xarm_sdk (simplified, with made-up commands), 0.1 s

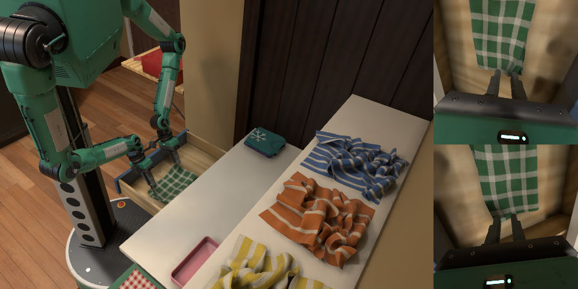R 214 27 731, 42 -19 -89, 81 -37 46, 21. L 288 184 733, 39 -23 -89, -76 46 -45, 21. Base. Camera 649 -884 1812, -12 75 -66, 98 18 3
right.set_servo_cartesian([214.3, 26.9, 731.4, 152.9, -0.3, 65.5])
right.set_gripper_position(164)
left.set_servo_cartesian([287.9, 183.7, 732.8, -153.3, 0.5, -121.0])
left.set_gripper_position(162)
base.move(0.0, 0.0, 0.0)

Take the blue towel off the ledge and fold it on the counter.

right.set_servo_cartesian([204.5, 32.0, 752.9, 153.5, -0.3, 65.4])
right.set_gripper_position(187)
left.set_servo_cartesian([278.1, 188.7, 755.1, -154.0, 0.4, -121.0])
left.set_gripper_position(185)
